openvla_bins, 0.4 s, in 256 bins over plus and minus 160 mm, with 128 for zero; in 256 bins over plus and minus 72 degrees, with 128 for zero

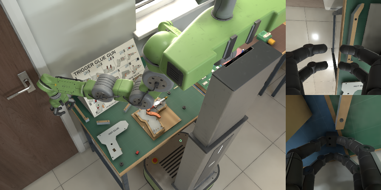R 123 -306 1753, -6 42 91, -95 27 -19, 15, tips 19 -19 146, 18 12 146, -18 6 144, -18 -6 144. L -426 79 1388, 8 53 84, 78 -56 28, 21, tips 18 18 130, 18 -19 131, -18 -18 130, -18 18 130. Base. Camera 2009, 0 -58 -81

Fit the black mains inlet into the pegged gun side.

128 124 120 128 128 128 1 128 128 128 128 128 128 128 128 128 128 128 128 131 137 150 128 128 128 42 128 128 128 128 128 128 128 128 128 128 128 128 128 128 128
